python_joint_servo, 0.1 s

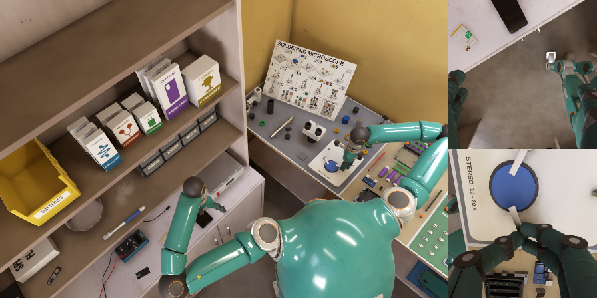R joints 106 85 -85 134 -83 76 -57, 363 -228 65, -1 1 -100, 62 -78 -2, 0, tips 0 -6 143, 12 5 145, -12 6 146. L joints 125 139 -80 138 -63 104 -62, 223 421 205, 0 0 -100, 0 -100 0, 126, tips 0 75 145, 12 -74 147, -12 -74 147. Torso joints 429. Base. Camera -253 332 1350, 55 -3 -84, -19 -98 -9
right.servo_j([1.856, 1.486, -1.490, 2.341, -1.456, 1.330, -1.003])
right.gripper.move(0.000)
right.move_thumb(0.000, -0.006, 0.143)
right.move_index(0.012, 0.005, 0.145)
right.move_middle(-0.012, 0.006, 0.146)
left.servo_j([2.176, 2.418, -1.399, 2.402, -1.092, 1.817, -1.075])
left.gripper.move(0.126)
left.move_thumb(0.000, 0.075, 0.145)
left.move_index(0.012, -0.074, 0.147)
left.move_middle(-0.012, -0.074, 0.147)
torso.move(0.429)
base.move(0.000, 0.000, 0.000)

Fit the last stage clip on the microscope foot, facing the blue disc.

right.servo_j([1.844, 1.499, -1.485, 2.326, -1.435, 1.309, -1.050])
right.move_thumb(0.000, 0.008, 0.136)
right.move_index(0.012, -0.007, 0.140)
right.move_middle(-0.012, -0.007, 0.140)
